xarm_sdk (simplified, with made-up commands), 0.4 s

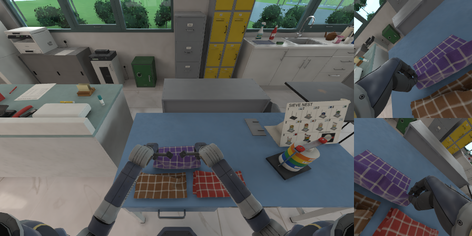R 469 -112 920, -3 0 -100, 100 0 -3, 0, tips 18 47 121, 23 59 126, 5 54 124, -12 52 121, -27 53 110. L 466 116 922, -3 0 -100, -100 0 3, 0, tips 18 -47 122, 22 -59 127, 5 -50 123, -13 -47 122, -28 -50 109. Base. Head 0 44. Camera 115 0 1563, 72 0 -70, 0 -100 0
right.set_servo_cartesian([468.7, -112.2, 920.0, -178.0, 0.3, 89.9])
right.set_gripper_position(0)
right.move_thumb(17.6, 46.7, 121.3)
right.move_index(22.9, 58.8, 125.5)
right.move_middle(4.8, 53.9, 123.8)
right.move_ring(-12.4, 51.6, 121.5)
right.move_little(-27.3, 53.0, 109.5)
left.set_servo_cartesian([466.1, 116.1, 921.9, 178.6, 0.0, -90.1])
left.set_gripper_position(0)
left.move_thumb(18.0, -46.8, 121.7)
left.move_index(21.7, -59.4, 127.2)
left.move_middle(4.7, -50.2, 123.3)
left.move_ring(-12.5, -47.4, 121.9)
left.move_little(-27.7, -50.1, 109.4)
base.move(0.0, 0.0, 0.0)
head.move(0.0, 44.1)

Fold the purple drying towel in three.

right.set_servo_cartesian([510.9, -109.1, 912.3, -166.5, -0.1, 89.9])
right.move_thumb(20.4, 73.6, 104.6)
right.move_index(19.9, 37.3, 116.1)
right.move_middle(4.4, 47.5, 120.3)
right.move_ring(-12.4, 52.0, 121.5)
right.move_little(-27.2, 53.0, 109.5)
left.set_servo_cartesian([505.1, 119.1, 912.7, 166.8, 0.2, -90.1])
left.move_thumb(20.3, -74.9, 104.3)
left.move_index(19.1, -31.9, 114.8)
left.move_middle(5.0, -44.3, 120.0)
left.move_little(-27.6, -50.0, 109.4)
base.move(0.0, 0.1, 0.0)
